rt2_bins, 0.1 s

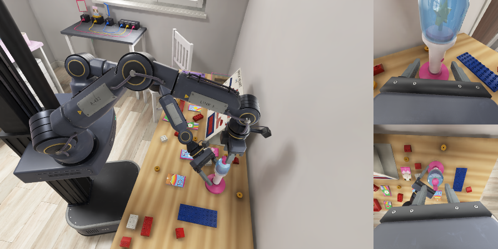R 630 -288 249, 1 1 -100, -21 -98 -1, 46. L 625 -279 62, 53 -74 -41, -81 -58 1, 80. Base. Camera 368 -629 794, 18 67 -72, 98 -17 8

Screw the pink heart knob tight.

0 121 123 135 134 116 138 129 120 139 137 128 128 128 69 128 128 128
